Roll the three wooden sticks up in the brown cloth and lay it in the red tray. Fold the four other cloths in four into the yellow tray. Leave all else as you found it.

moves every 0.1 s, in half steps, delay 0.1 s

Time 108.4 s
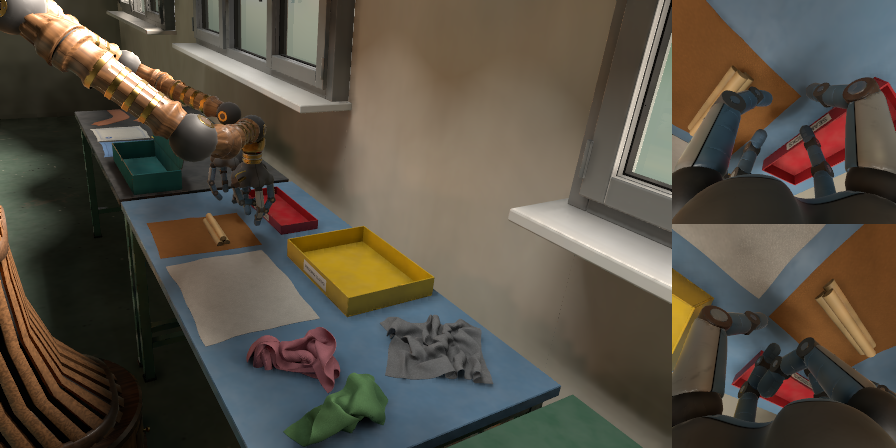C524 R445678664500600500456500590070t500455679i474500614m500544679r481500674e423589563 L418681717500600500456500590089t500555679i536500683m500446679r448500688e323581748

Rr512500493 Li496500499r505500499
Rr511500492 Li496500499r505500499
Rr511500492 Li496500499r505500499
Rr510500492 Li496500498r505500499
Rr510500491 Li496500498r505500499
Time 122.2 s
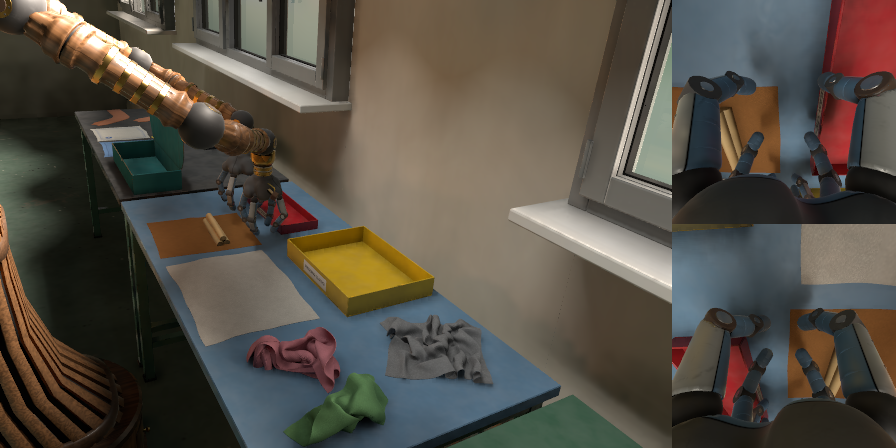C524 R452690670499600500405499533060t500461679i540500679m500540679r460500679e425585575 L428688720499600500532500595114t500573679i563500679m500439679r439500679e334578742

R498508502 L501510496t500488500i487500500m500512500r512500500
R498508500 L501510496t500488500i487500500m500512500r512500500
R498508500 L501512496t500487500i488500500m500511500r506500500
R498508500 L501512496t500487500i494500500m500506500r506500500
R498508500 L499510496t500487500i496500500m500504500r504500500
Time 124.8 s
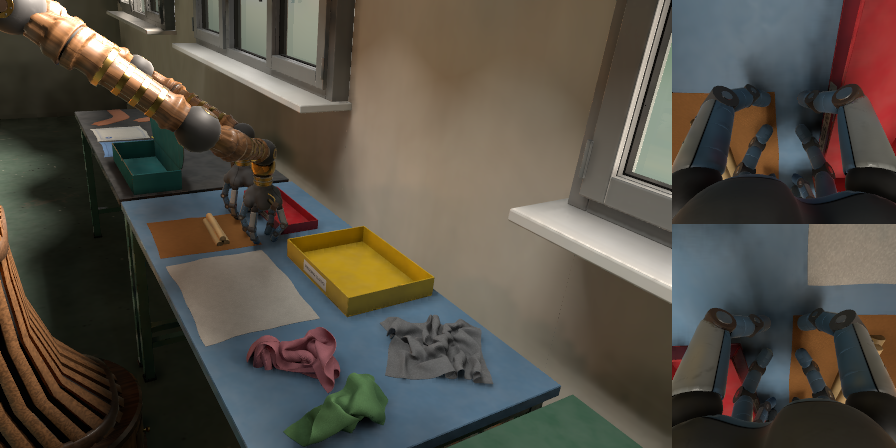C524 R452698671499600500405499533060t500461679i540500679m500540679r460500679e422588579 L429698719499600500532500595059t500540679i539500679m500461679r460500679e337583736

Li501500500
hold
R498502500500500498500
Lm500499501
Lr499499501
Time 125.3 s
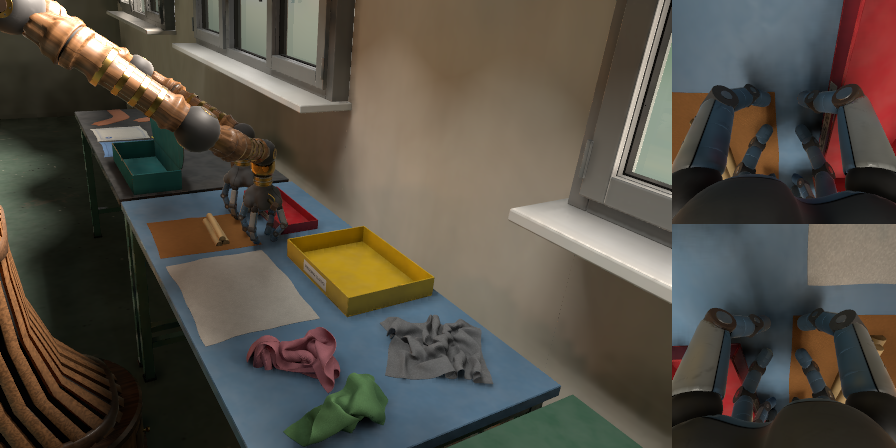C524 R452698672500600500405500533059t500461679i539500679m500540678r460500679e422588579 L429698719499600500532500595059t500540679i539500678m500461678r461500678e337583736

Rt500502500i498500500m500498500r503500500 Lt500497501i499500501m500502501r502499501
R496504499t500504500i496500500m500496500r505500500 L497502497t500495500i496500500m500504500r504500500
R492502498t500504500 L493504494t500495500m499505500r505500500
R490502498t500504500i496500500m500496500r505500500 L493504492t500494500i495500500m500505500r506500500
R490502500t500504500i496500500m500496500r505500500 L493502492t500495500i496500500m500505500r505500500
R490502500t500504500r505500500 L494502491t500495500i496500500m500505500r505500500
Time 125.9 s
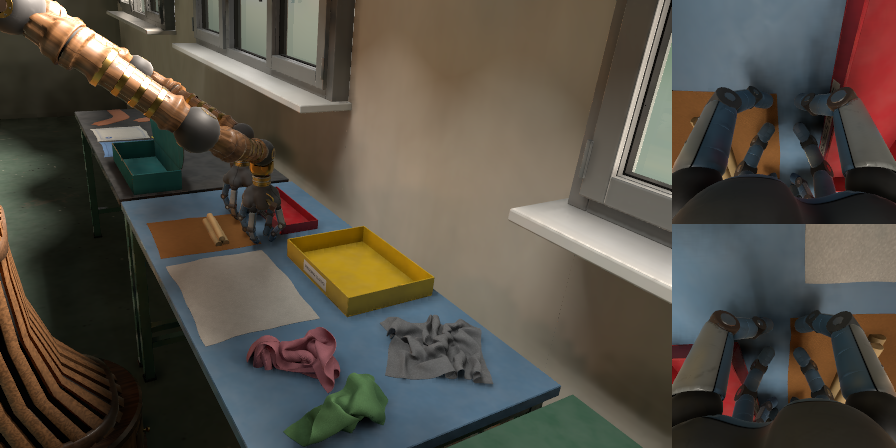C524 R451698672500600500406500533050t500466679i534500678m499535678r466500679e422588579 L429698718500600500532500595047t500533679i535500679m500466679r467500679e336583736

R490504500t500504500i497500501m501497501r505500500 L492504490t500494500i495500500m500505500r505500500
R490504500t500504500i497500501m501497501r505500500 L491504492t500495500m500504500r505500500
R488504499t500504500i497500501m500497501r504500500 L493502492t500495500i496499500m500504500r505500500
R488504499t500504500i496501500m501496500r505500500 L494504491t500495500i496499500m501504500r505500500
R490504498t500504500i496501500m501497500r505500500 L494504491t500495500i496500500m501504500r505500500
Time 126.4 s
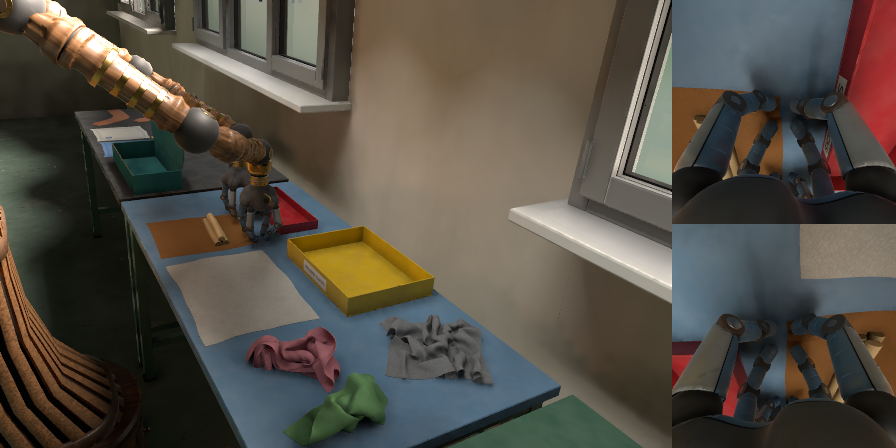C524 R449698672500600500405500533036t500472678i528499678m499528678r473500679e422589579 L428698716500600500532500595032t500525679i528500678m499473678r474500679e336583737

R488504499t500504500i497501501m501497501r504500500 L492504490t500495500i496500500m501504500r505499500
R488504499t500504500i497501501m501497501r504500500 L492502490t500495500i496500500m500504500r505499500
Rt500504500i497500501m500497501r504501500 Lt500495500i496500501m500504501r505499500
Rt500504501i496500501m500497501r504501501 L495504497t500495500i496500501m500504501r505500500
Rt500504500i496500500m501496500r505500500 Lt500495500i496500500m501504500r505500500
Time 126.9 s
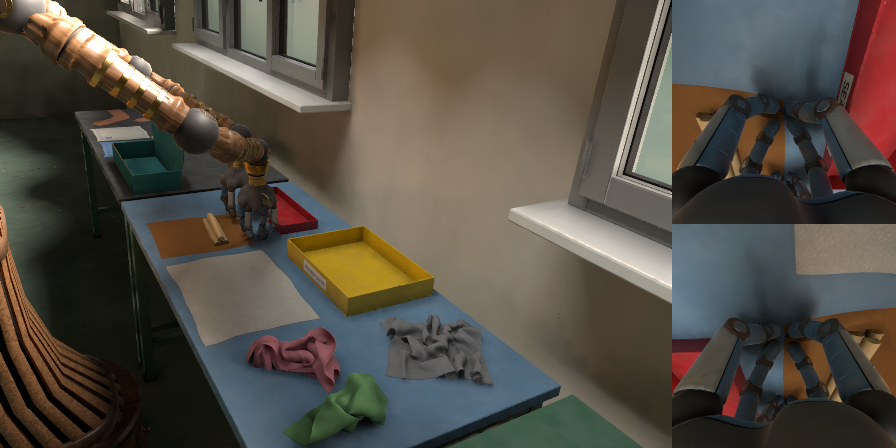C524 R448698673500600500406500533024t500479679i522499678m499522678r480500679e422589578 L427698714500600500532500595018t500517679i522500679m499479679r481500679e335584737

R497504497t500505500i496501500m501496500r505500500 Lt500495500i495500500m501505500r505500500
Rt500505500i495501500m501495500r506500500 Lt500495500i495500500m501505500r505500500
Rt500505500r505500500 Lt500495500i495500500m501505500r505500500
Rt500505500i496500500m501495500r506500500 Lt500494500i495500500m501500500r506500500
Rt500505500i495500500m501500500r506500500 Lt500494499i495500500r506500499
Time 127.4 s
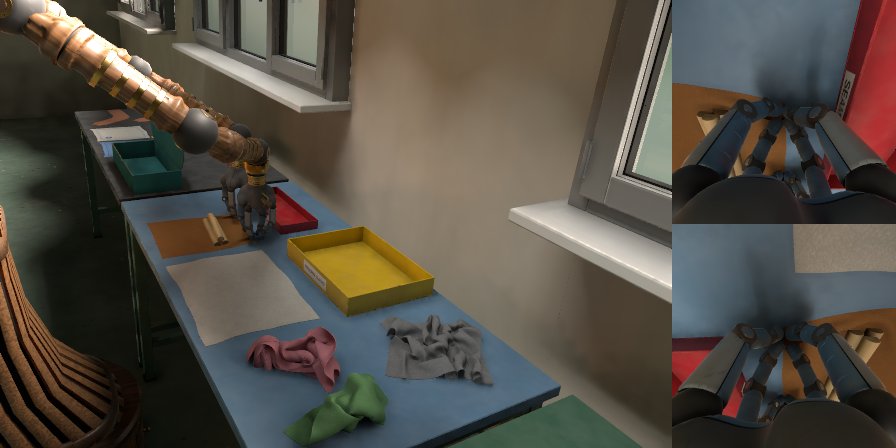C524 R447698673500600501405500533012t500486679i516500679m499518679r487500679e421589578 L427698714500600500532500595006t500510680i515500679m499484680r487499680e335584737

Rt500505500i495500500r506500499 L496504499t500492500i494500500r508501501
Rt500506499i495500500r508499501 Li493500499r509502500
Rt500507499i494499500r508499500 Li492501499r510502499
Rt500508499i493499499r507499499 Li489501500
Rt500510499i490499500 L497510497i489501498
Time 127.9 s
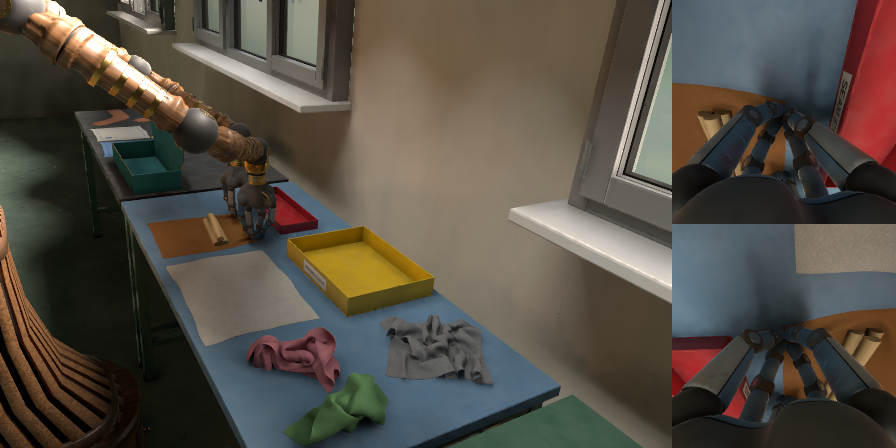C524 R448698673501600501406500533010t500489682i512501681m500518679r493502682e422589578 L427697714500600500532500595006t500509683i513499682m500483679r491498683e335583737

Ri490499499 Lt500489495i491501494m500505497r510502495
Rt500510495i491499494m500494498r510497496 Lt500486493i487501490m500510495r516502492
Rt500514493i487499491m501488495r517497492 Lt500483491i483501488m500513493r520502490
Rt500516491i483498489m501485493r520497490 Lt500484492i483501490
hold
